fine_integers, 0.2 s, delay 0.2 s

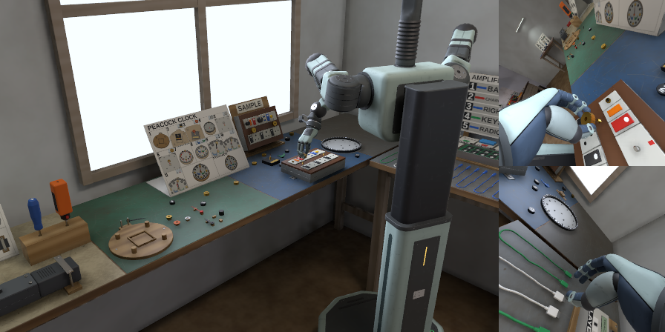R 415 -409 115, 1 0 -100, 98 20 1, 25, tips 13 21 104, 20 58 106, 5 58 105, -8 34 56. L 434 160 90, -1 0 -100, 57 -82 0, 16, tips 12 -25 104, 20 -53 105, 5 -53 105, -9 -36 47. Base. Camera -1131 944 800, 87 -30 -40, -33 -94 -2
41546,-40874,11467,19826,24215,60,2472,1319,2066,10424,2001,5780,10585,489,5816,10519,-815,3386,5568,43398,16037,8994,29964,9426,-105,1570,1190,-2451,10407,2028,-5289,10507,542,-5274,10489,-909,-3649,4691,0,0,0

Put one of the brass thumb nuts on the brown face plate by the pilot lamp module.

41551,-40911,11455,19818,24209,47,2523,1302,2065,10419,2004,5773,10587,511,5792,10542,-813,3386,5579,43389,16210,8549,29968,9430,-103,70,1490,-4459,9702,1840,-4189,10107,442,-4375,10089,-912,-3656,4693,-5,-14,-1
